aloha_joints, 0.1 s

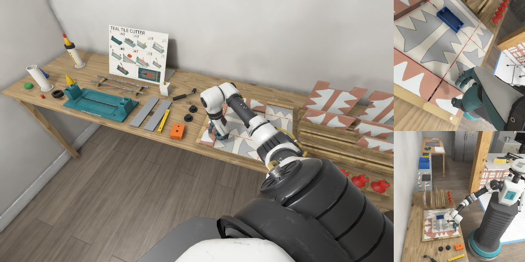R joints 18 43 71 -151 105 -45, 407 -465 43, 32 18 -93, -80 -48 -37, 32, tips 15 23 125, 24 70 126, 6 70 125, -10 40 66, -21 39 59. Torso joints 440. Base. Head -40 50. Camera 51 -55 706, 49 -41 -77, -64 -77 0
[0.315, 0.749, 1.246, -2.635, 1.828, -0.784, 0.33, 0.015, 0.023, 0.125, 0.024, 0.070, 0.126, 0.006, 0.070, 0.125, -0.010, 0.040, 0.066, -0.021, 0.039, 0.059, 0.440, 0.000, 0.000, 0.000, -0.698, 0.871]

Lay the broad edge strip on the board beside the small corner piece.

[0.251, 0.844, 1.331, -2.469, 1.799, -0.733, 0.33, 0.015, 0.023, 0.125, 0.024, 0.070, 0.126, 0.006, 0.071, 0.125, -0.010, 0.040, 0.066, -0.022, 0.039, 0.058, 0.440, 0.000, 0.000, 0.000, -0.698, 0.871]
